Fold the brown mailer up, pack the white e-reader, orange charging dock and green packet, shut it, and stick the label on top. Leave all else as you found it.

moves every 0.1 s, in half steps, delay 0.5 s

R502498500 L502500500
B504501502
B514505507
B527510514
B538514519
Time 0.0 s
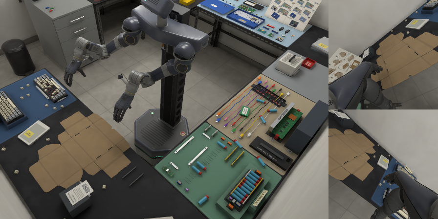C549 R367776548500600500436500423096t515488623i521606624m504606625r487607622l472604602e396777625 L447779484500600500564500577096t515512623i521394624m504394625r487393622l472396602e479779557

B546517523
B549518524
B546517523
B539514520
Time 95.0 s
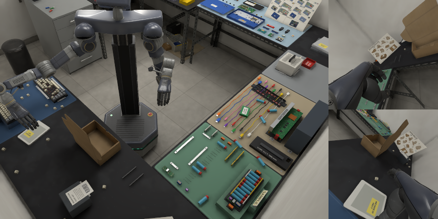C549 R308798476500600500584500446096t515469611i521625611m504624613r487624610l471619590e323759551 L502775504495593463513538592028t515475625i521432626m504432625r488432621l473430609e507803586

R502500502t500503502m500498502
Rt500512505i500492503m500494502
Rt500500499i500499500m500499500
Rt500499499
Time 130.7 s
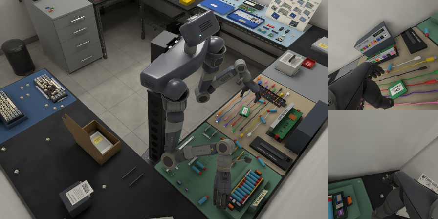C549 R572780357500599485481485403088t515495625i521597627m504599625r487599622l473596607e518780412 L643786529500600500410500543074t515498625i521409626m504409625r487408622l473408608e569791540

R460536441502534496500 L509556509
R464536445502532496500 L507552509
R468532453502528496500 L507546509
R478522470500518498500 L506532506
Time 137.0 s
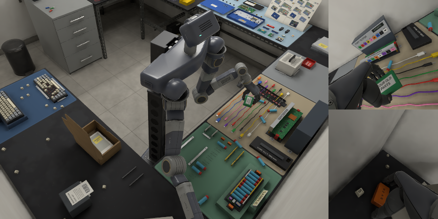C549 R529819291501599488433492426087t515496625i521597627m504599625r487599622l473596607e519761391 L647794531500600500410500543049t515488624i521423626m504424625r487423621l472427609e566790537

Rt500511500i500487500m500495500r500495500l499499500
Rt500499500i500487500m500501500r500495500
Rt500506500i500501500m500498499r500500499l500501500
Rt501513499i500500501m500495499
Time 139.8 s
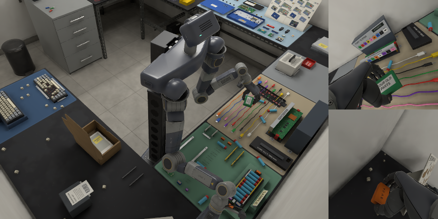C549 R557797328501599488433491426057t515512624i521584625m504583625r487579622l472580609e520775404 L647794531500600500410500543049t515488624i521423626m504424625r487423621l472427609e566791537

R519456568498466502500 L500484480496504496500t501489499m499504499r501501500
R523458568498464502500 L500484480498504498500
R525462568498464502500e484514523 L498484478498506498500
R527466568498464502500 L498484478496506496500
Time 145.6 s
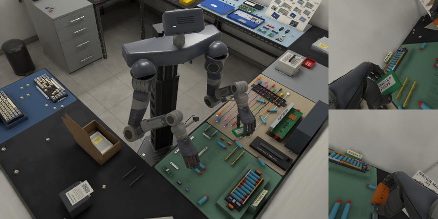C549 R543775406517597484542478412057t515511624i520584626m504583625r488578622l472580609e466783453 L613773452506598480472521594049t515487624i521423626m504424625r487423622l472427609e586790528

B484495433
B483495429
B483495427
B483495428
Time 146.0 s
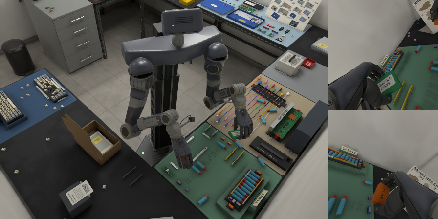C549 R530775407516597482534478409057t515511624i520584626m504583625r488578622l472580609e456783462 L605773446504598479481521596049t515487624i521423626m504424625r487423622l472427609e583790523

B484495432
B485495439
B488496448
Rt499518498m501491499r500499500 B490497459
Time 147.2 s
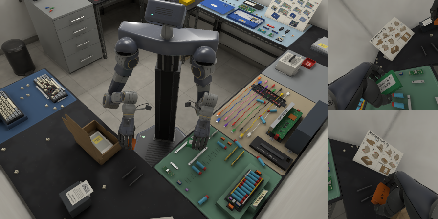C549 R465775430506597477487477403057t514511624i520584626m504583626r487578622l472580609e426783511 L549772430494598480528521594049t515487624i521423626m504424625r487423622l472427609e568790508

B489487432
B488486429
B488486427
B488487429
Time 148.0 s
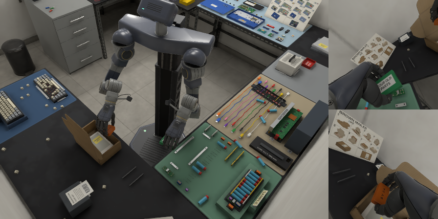C549 R427775457498597476459478412057t514511624i520584626m504583626r487579622l472580609e414783550 L507773432488598483555521581049t515487624i521423626m504424625r487423622l472427609e546790501

B496495473
B498498487
hold
hold
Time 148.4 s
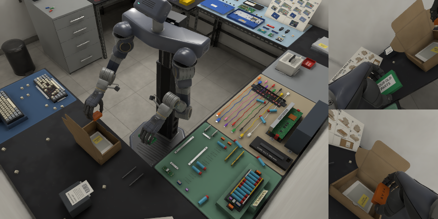C549 R408775480494597477442478421057t514511624i520584626m504583626r487579622l472580609e413783572 L481773440485598485570521569049t515487624i521423626m504424625r487423622l472427609e534790499

hold
hold
hold
R503518466504500496500
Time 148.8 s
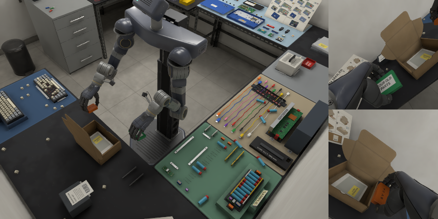C549 R402775490492597477437478426057t515511624i520584625m505583626r487578622l472580609e413783579 L472773444484598486574521564049t515487624i521423626m504424625r487423622l472427609e531790499

R506542426509500493500
R507554414509500493500
R506558420509500493500
R503568436509500493500
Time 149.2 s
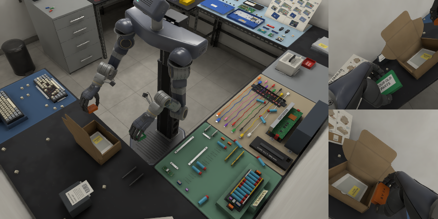C549 R402775489492597477437478425057t515511624i520584625m505583626r487578622l472580609e413783578 L472773443484598486574521564049t515487624i521423626m504424625r487423622l472427609e531790499

R498580454507500492500e499496482
R494586473e512508503 Lt501489499i499505499r501501500
R495586488e521516516
R496574496
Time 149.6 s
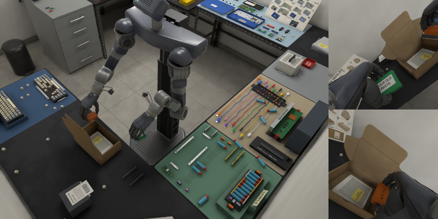C549 R403786472498599485436487424057t515511624i520584625m505583626r487578622l472580609e408779567 L472773443484598486574521564049t515487624i521423626m504424625r487423622l472427609e531790500

R498556500
R500538502
R500526502t501514499i500494500m500493499
R500514502t500505500i500498500m500498500
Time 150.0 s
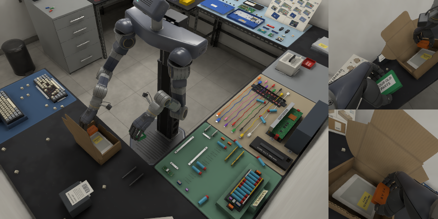C549 R402802465501599488436492424057t515511624i520584625m505583626r487578622l472580609e410780566 L473773443484598486574521564049t515487624i521423626m504424625r488423622l472427609e531790500

Rt500499500i500501500m500501500r500501500l500501500
Rt500498500i500502500m500502500r500503500l500503500
Rt500497500i500503500m500503500r500504500l500504500
Rt500496500i500504500m500504500r500505500l500505500
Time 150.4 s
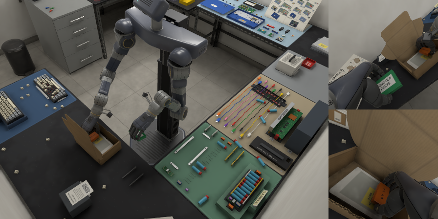C549 R402814465501599488436491424057t515511624i520584625m505583626r487578622l472580609e413782569 L473773443484598486574521564049t516488624i521423625m504424625r488424622l472427609e531790499

Rt500492500i500507500m500507500r500512500l500511498
Rt500494500i500505500m500505500
Rl500506499
hold
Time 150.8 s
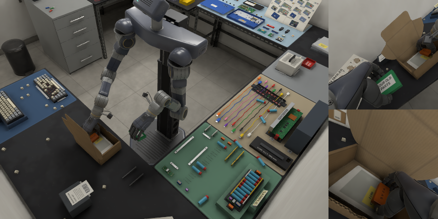C549 R402815465501599488436491424062t515509624i521586625m504585626r487581622l472583609e413783569 L473773443484598486574521564049t516488624i521423625m504424625r488424622l472427609e531790499

hold
hold
hold
hold
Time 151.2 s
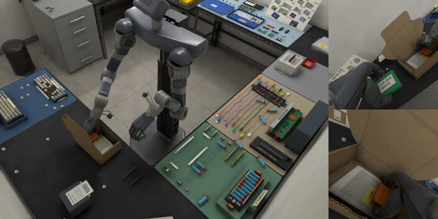C549 R402815465501599488436491424075t515502625i521592625m504591626r487592622l472594607e413783569 L473773443484598486574521564049t516488624i521423625m504424625r488424622l472427609e531790499

R502482502
R502464502
R502452502
R502444502
R502434502e473480480
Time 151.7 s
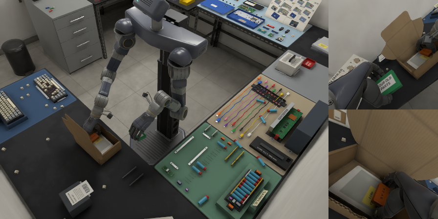C549 R402815465501599488436491424075t515501624i521592625m504592626r487593622l472594608e413783569 L473773443484598486574521564049t516488624i521423625m504424625r488424622l472427609e531790499

R504426504e470478478 Lt499489499i501505499m500504499
R509424511496500506500e481486486
R510424521489500509500t500504500i500496500m500496500r500496500l500496501e492494501 L496500502
R492430546489498511500t500512500i500488500m500489500r500489500l500489502e498502526 L467508507502498498500
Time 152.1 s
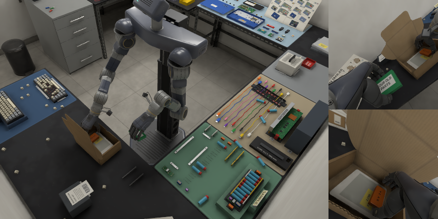C549 R402806465501599487436491424075t515501624i521592625m504592626r487593622l472593608e411781567 L473773443484598486574521564049t516488624i521423625m504424625r488424622l472427609e531790499

R473440568493498511500t500508500i500494500m500493500r500493500l500494501e502510546 L437518511504494494500
R462444577495496512500t500505500m500499499r500494500l500496500e506510553 L423522512507494492500
R460444577495496512500i500497500m500497500l500498500e506508553 L421522512507494492500
R462444575493496511500t500502500i500498500m500498500r500497500e506508551 L423522512506494494500
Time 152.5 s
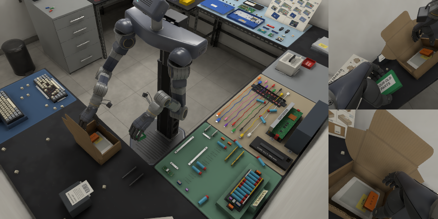C549 R403787468496598482437484424071t515503624i521590625m504589626r487590622l472591609e407778565 L471773443484598487574521564049t515487624i522423625m504424625r488423622l472427609e531790499

R464444577493496511500t500508500i500495500m500496500e508506549 L425520512506494494500
R464442577495498512500t500501500i500499500m500499500e506502547 L425520512506494494500
R466446572495498512500t500507499i500495499m500497499e505498540 L425522512504494494500
R480468545497498508500t500498500i501500500m499499500e502500524 L425522512504494494500
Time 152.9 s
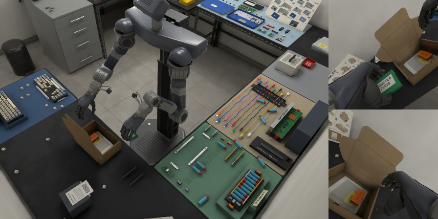C549 R396776482489597478440476424059t515510625i521584625m504584625r487583622l472584609e408780576 L457778446490599490572514568049t515487624i522423625m504423625r488423622l472427609e528788489

Ri500501500e497500508 L425520510506494494500
R500498500500500500500 L431520509506494496500
Rt500499500 L439518507506494496500
L461510507
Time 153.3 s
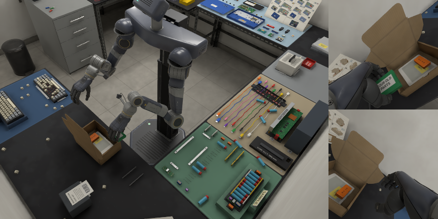C549 R387763500480594472445466424048t515516624i521579625m504580625r487581622l472583609e410781586 L438783449496600495569507572049t515487624i522423625m504423625r488423622l472427609e520784478

L482504505t501489499r499500500
L496500502500500500500
hold
Lr500502500
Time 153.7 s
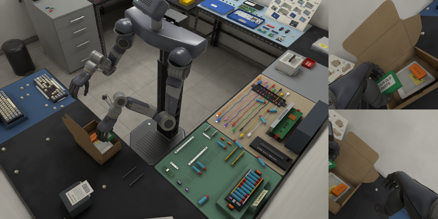C549 R386762500480594472445466424052t515513625i521580625m504580625r487581622l472583609e410781587 L423788451500600500566500575049t515487624i522423625m504423625r488423622l472427609e508778471

R502500500 L502500502
hold
hold
hold
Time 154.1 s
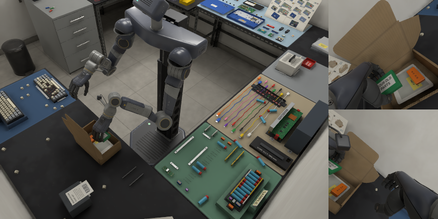C549 R386762500480594472445466424052t515514624i521580625m504580625r487581622l472583609e410781587 L421788451500600500566500575049t515487624i522423625m504423625r487423622l472427609e506777471

R504498500 L502498502
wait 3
L498538498
L492576495
L492590493
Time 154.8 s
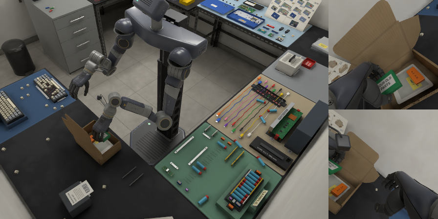C549 R386762500480594472445466424052t515514624i521580625m504580625r487581622l472583609e410781587 L421788451500600500566500575049t516488624i522423625m504424625r487424622l472427609e506777471

L494582494
L498566496
L500550498
L502536500
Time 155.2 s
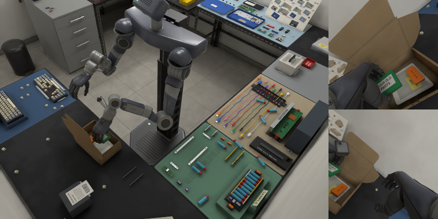C549 R386762500480594472445466424052t515514624i521580625m504580625r487581622l472583609e410781587 L420799451500600500566500575049t516488624i522423625m504424625r487424622l472427609e508780474

L502524500t499492499i499503500m500503499
L502512500t500497500i500501500m500501500r500501500
Lt500501500i500499500m500499500r500499500l500499500
Lt500502500i501498500m500498500r500497500l500497500
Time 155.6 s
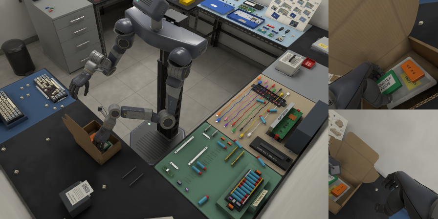C549 R386762500480594472445466424052t515514624i521580625m504580625r487581622l472583609e410781587 L419813450500600500566500575049t516488624i522423625m504424625r487424622l472427609e512783478

L502498502t500503500i500497500m500497500r500496500l500496500
Lt500504500i500496500m500496500r500495500l500495500
Lt500504500i500493500m500493500r500492500l500489500
Lt500502500i500495500m500494500
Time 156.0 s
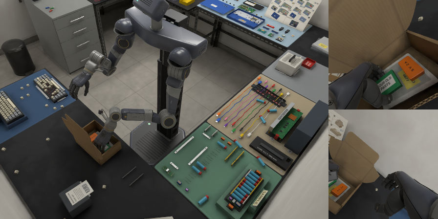C549 R386762500480594472445466424052t515514624i521580625m504580625r487581622l472583609e410781587 L419816449500600500566500575051t516489624i521422625m504423625r487424622l472427609e513783479

Ll501494500
Li499499500l500497500
hold
Lt499499500
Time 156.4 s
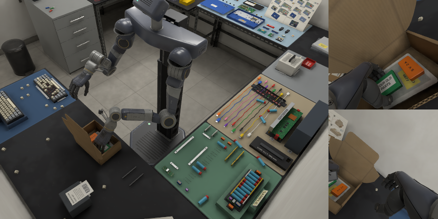C549 R386762500480594472445466424052t515514624i521580625m504580625r487581622l472583609e410781587 L419815450500600500566500575060t516493624i522417625m504418625r487418622l472419610e513784480

hold
hold
hold
R520476475499498490500r500497500l500498500 L502484500l500499500e497494488
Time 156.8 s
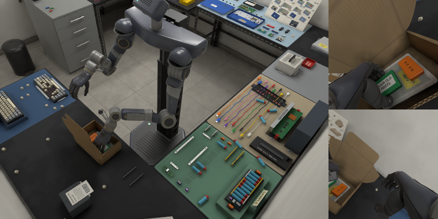C549 R386762500480594472445466424052t515514624i521580625m504580625r487581622l472583609e410781587 L419815450500600500566500575064t515493624i521414625m504414625r487414622l472411609e513784480

R538452449498496478500t500506500i500497500m500498500 L502466500
R543444435498496474500t500502500 L502452500
R541448431496498474500t500506500i500497500 L504444500
R536452427496498474500t500499500i500499500 L504434502
R530458422496498474500e474452426 L506428506
R522466417494498473500e485460435 L509422511494498506500
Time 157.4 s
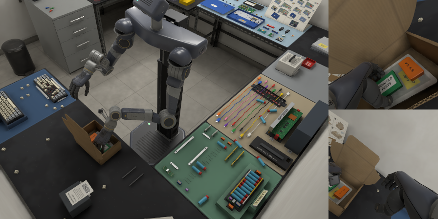C549 R391757495488595471443470423050t515514624i521580625m504580625r487579622l472581609e401775580 L419812450500600500566500575063t515492624i521414625m504414625r487414622l472411609e512783478

R515474415494498473500 L517424511491498511500t500496500i500504500m500504500r500504500l500502500
R509482410494500475500 L539446489503500516500t500488500i500512500m500512500r500512500l500510500
R503486408494500475500 L559466460517502519500i500512500m500512500r500512500
R501490406494502473500 L568474449522504522500t500494500i500506500m500506500r500505500e555516512
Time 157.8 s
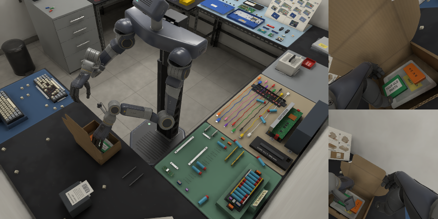C549 R399747478508595469440480423046t515517625i521577625m504578625r487578622l472581609e391763561 L420798450500600500566500575063t515492624i521414625m504414625r487414622l473412609e509780474

R499494408494502473500 L568476447524502524500t500496500i500502500r500504500l500504499e549512510
R499494410492502475500 L566476447524500524500t500499500i500503500m500502500l500500499e541508509
R499494416492504477500 L562474447522502524500t500501500i500501500m500500501l500503500
R498496450495504486500 L554470444522502524500t500496499i500503499m500502500
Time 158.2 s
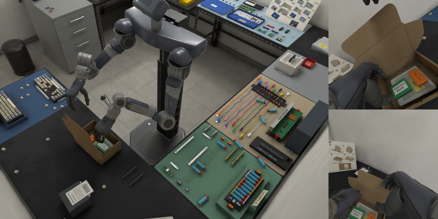C549 R401743458527590466437490423047t515516625i521577625m504578625r487578622l472581609e392757548 L427786447488599502565506576045t515483625i521424625m504424625r487423622l473421610e514782475

R497500486 L547466439522502522500t500497500i500501500m500502500
L527460436522500522500t500496500i500502500m500502500
L505456436524500524500t501493499i500504500m500502499
L481456440524500524500t500501500i500499500m500501500
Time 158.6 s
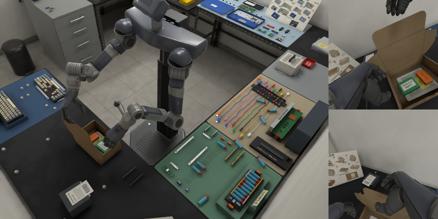C549 R402741437544581462435500424047t515516625i521577625m504578625r487578622l472581609e395751537 L440780436471594520565504576039t515481625i521427625m504426625r487427622l473423609e524784477

L464458445522500522500t500502500i500498500m500499500
L458462453520500522500m500499500
L459466463519500519500
L472476478511500513500
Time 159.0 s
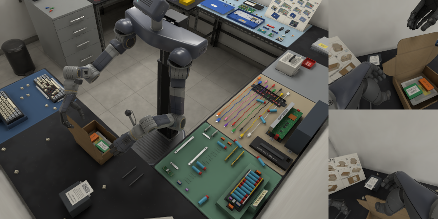C549 R402741435545580461434500425047t515516625i521577625m504578625r487578622l472581609e396751536 L445770420454580538565502576031t515475624i521431625m504429625r487427622l473425609e525780470

L487488491506498506500
L496496498
hold
L500498504
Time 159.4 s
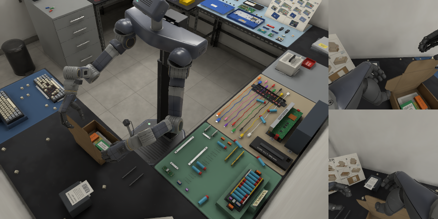C549 R401741435545580461434500425047t515516625i521577625m504578625r487578622l472581609e395751536 L436762411443566550566500575035t515478624i521428625m504428625r487427622l473425609e520772460

hold
hold
hold
hold
R500498504 L500498504
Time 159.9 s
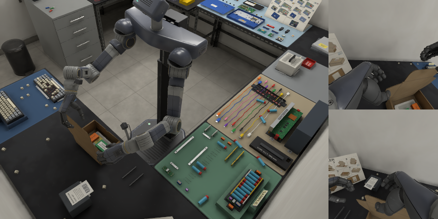C549 R401741435545580461434500425047t515516625i521577625m504578625r487578622l472581609e395751536 L435761410442564550565500576036t515478624i521428625m504428625r487427622l473425609e518771459

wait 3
R489498483 L485514517t500498500i500501500r500502500l500502500
R479498464 L468528530t501489498i500505499m500502500r500505500l500504500
R475498458 L461532533t500496500i500504500m500504500
R477500460 L463530533t500497500i500504500m500504500r500505500l500504500
R491510467 L463530535i500503500m500504500l500503500
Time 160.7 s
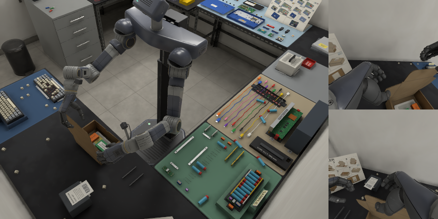C549 R401741435545580461434500425047t515516625i521577625m504578625r487578622l472581609e395751536 L435761410442564550565500576036t515478624i521428625m504428625r487427622l473425609e518771459

R508524477 L465530533t500497500i500502500m500501500r500503500l500504500
R519534485 L476520524500502500500t501483495i500508498m500504499r500503500l500504500
R525540488e510516501 L487510513t500497500i500503500m500504500r500505500l500505500
R527542488 Lt499500502i500502501l500504500
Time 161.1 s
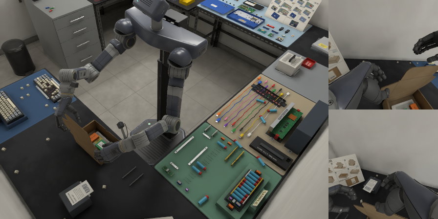C549 R396741426546580461434501424047t515516625i521577625m504578625r487578622l472581609e396745531 L427768416442564550565500576026t515473624i521432625m504431625r487432622l473430609e516775464

R525538490 Lt499505503i500500502m500503501
R516522495 L502498502t500501500i500499500m500500501
Lt501489496i500506498m500504499
Lt500499500i500502500m500503500
